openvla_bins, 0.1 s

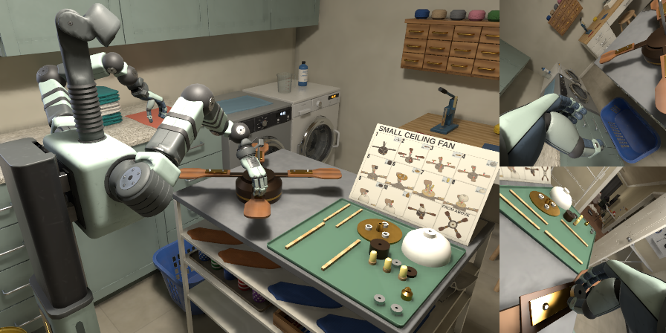R 29 80 1245, 2 90 43, 51 36 -78, 20, tips 13 23 104, 18 55 105, 3 56 105, -10 51 102. L -356 -188 1445, 2 91 42, -60 34 -72, 48, tips 13 -9 104, 17 -70 106, 4 -70 105, -10 -71 103. Base. Camera 712, -1 -91 -42

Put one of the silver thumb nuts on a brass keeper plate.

128 128 128 128 128 128 62 128 126 128 128 130 128 128 130 128 128 128 128 128 128 128 128 128 128 152 128 128 128 128 128 128 128 128 128 128 128 128 128 128 128
